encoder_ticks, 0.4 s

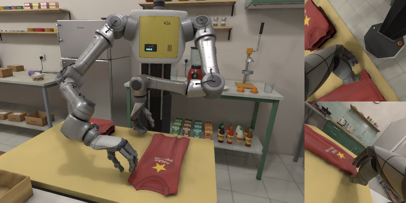R joints 30 38 -39 81 105 -43 -68, 638 -140 45, 14 43 -89, 28 84 46, 36, tips 14 24 134, 25 77 135, 7 77 135, -11 77 131. L joints 47 10 -88 112 45 -97 1, 332 -58 50, 19 60 -78, 24 74 63, 36, tips 14 -25 134, 25 -77 135, 6 -77 135, -11 -78 132. Torso joints 849. Base. Camera 1211 -83 472, -95 4 -31, 4 100 2
2389,2481,1608,2971,3247,1553,1270,36,14,24,134,25,77,135,7,77,135,-11,77,131,2578,2160,1043,3320,2555,948,2064,36,14,-25,134,25,-77,135,6,-77,135,-11,-78,132,849,0,0,2048

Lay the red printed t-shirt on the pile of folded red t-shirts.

2414,2543,1526,3067,3132,1620,1466,36,14,24,134,25,76,135,6,77,135,-11,77,132,2571,2199,1078,3374,2565,988,2040,36,14,-25,134,25,-77,135,6,-77,135,-11,-78,132,849,0,0,2048
